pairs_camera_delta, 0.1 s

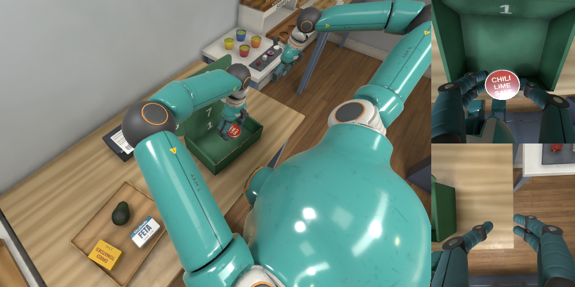R 260 -282 874, -13 44 89, 64 -64 42, 34, tips 0 -26 145, 12 25 146, -12 25 147. L 62 -48 769, 1 56 83, 74 -56 37, 51, tips 0 34 145, 12 -33 147, -12 -34 147. Base. Camera 1564, -1 -56 -83

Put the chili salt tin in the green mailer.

R: position x=+0 y=+0 z=+0 rotation rx=+0.0 ry=+0.0 rz=+0.0 grip=+1 thumb thumb_x=+0 thumb_y=+0 thumb_z=+0 index index_x=+0 index_y=+0 index_z=+0 middle middle_x=+0 middle_y=+1 middle_z=+0 | L: position x=+9 y=+13 z=+31 rotation rx=+0.5 ry=+0.3 rz=+0.4 grip=-15 thumb thumb_x=+0 thumb_y=-8 thumb_z=-1 index index_x=+0 index_y=+6 index_z=-1 middle middle_x=+0 middle_y=+7 middle_z=-1 | base forward=+0 left=+0 turn_left=+0.0
